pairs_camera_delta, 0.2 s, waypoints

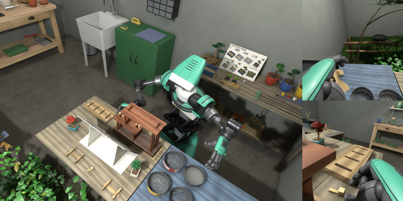R -261 117 1644, -50 82 28, -84 -54 8, 9, tips 15 29 125, 15 64 126, 6 44 75, -9 40 66, -21 39 60. L 293 293 1050, -62 57 54, 17 -57 80, 96, tips 15 31 112, 21 -124 112, 4 -124 114, -12 -125 109, -29 -121 88. Base. Camera 2112, 9 -72 -69

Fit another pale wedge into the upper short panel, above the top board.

R: position x=-14 y=+19 z=+6 rotation rx=+0.0 ry=-0.4 rz=-0.2 grip=-1 thumb thumb_x=+0 thumb_y=+0 thumb_z=+0 index index_x=-1 index_y=+0 index_z=+0 middle middle_x=+0 middle_y=+0 middle_z=+1 ring ring_x=+0 ring_y=+0 ring_z=+0 little little_x=+0 little_y=+0 little_z=+0 | L: position x=+0 y=+0 z=+0 rotation rx=-0.2 ry=+0.0 rz=-0.3 thumb thumb_x=-1 thumb_y=-1 thumb_z=+0 index index_x=+0 index_y=+0 index_z=+0 middle middle_x=+0 middle_y=+0 middle_z=+0 ring ring_x=+0 ring_y=+0 ring_z=+0 little little_x=-2 little_y=+0 little_z=+0 | base forward=+0 left=+0 turn_left=+0.0
